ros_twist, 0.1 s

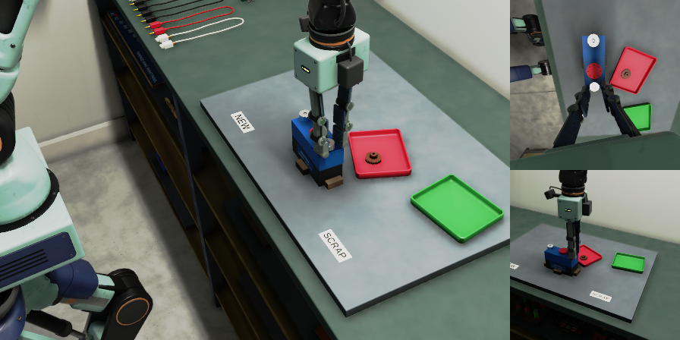R 512 -150 112, 0 0 -100, 99 14 0, 26. Base. Camera 78 -808 761, 31 68 -67, 88 -47 -7

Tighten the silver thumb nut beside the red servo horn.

twist: {linear: {x: 0.004, y: -0.002, z: -0.002}, angular: {x: 0.00, y: 0.01, z: 0.91}}
gripper: {position: 0.012}
cmd_vel: {linear: {x: 0.000, y: 0.000}, angular: {z: 0.00}}
